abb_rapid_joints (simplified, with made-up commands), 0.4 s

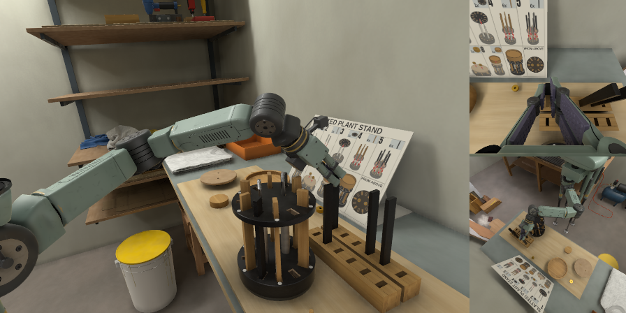R joints -53 99 76 95 114 73 -51, 915 66 1004, 70 7 -71, 10 -99 0, 8. Torso joints 613. Base. Camera 532 -452 1272, 24 92 -31, 95 -28 -9
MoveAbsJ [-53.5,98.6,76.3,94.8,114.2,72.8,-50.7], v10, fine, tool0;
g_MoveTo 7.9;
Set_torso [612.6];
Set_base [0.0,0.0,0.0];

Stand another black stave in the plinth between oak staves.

MoveAbsJ [-52.3,102.7,72.1,90.3,108.8,75.3,-46.1], v150, fine, tool0;
g_MoveTo 0.1;
Set_base [0.0,-0.1,0.0];
